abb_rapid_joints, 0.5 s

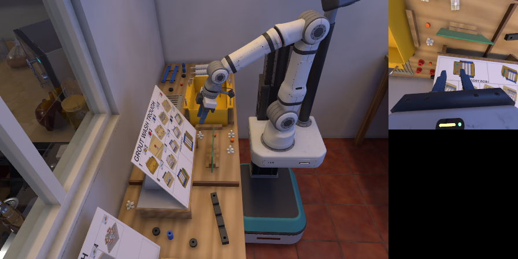R joints 74 -13 127 -3 46 4, 156 -364 221, 6 -34 -94, 97 23 -2, 33. Torso joints 360. Base. Camera 1041 -267 964, -73 -11 -67, -8 99 -8
MoveAbsJ [74.2,-12.8,127.2,-2.7,45.7,3.9], vmax, fine, tool0;
g_MoveTo 33.2;
Set_torso [360.1];
Set_base [0.0,0.0,0.0];

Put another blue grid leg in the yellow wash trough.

MoveAbsJ [51.0,-2.0,113.3,-16.4,54.2,47.9], vmax, fine, tool0;
